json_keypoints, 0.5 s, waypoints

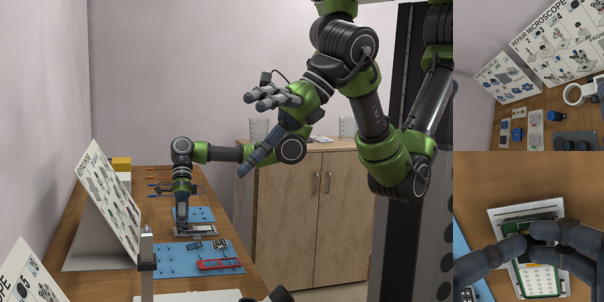R 545 -325 24, 2 7 -100, -37 -93 -7, 1, tips 0 -10 130, 12 9 131, -12 7 130. L 703 348 432, 90 24 -37, -19 -55 -81, 126, tips 0 75 145, 12 -74 147, -12 -74 147. Base. Camera 1050 942 557, -45 -87 -21, -89 45 3
{"right": {"points": [542.6, -332.8, 144.2, 548.5, -315.0, 25.2, 540.7, -334.8, 23.8], "thumb": [0.0, -10.2, 129.9], "index": [11.5, 9.2, 131.4], "middle": [-11.5, 7.3, 129.8]}, "left": {"points": [595.1, 319.4, 476.7, 688.6, 308.1, 372.5, 716.7, 388.1, 491.5], "thumb": [0.0, 75.2, 145.4], "index": [11.5, -74.1, 146.5], "middle": [-11.5, -74.1, 146.5]}, "base": [0.0, 0.0, 0.000]}

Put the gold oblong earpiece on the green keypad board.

{"right": {"points": [542.1, -332.3, 139.2, 548.2, -315.3, 20.1, 540.7, -333.8, 18.8], "thumb": [0.0, -8.1, 128.6], "index": [11.5, 6.0, 129.5], "middle": [-11.5, 7.8, 130.6]}, "left": {"points": [594.8, 319.1, 476.2, 689.3, 307.9, 372.9, 716.2, 387.8, 492.1]}, "base": [0.5, -0.2, 0.000]}
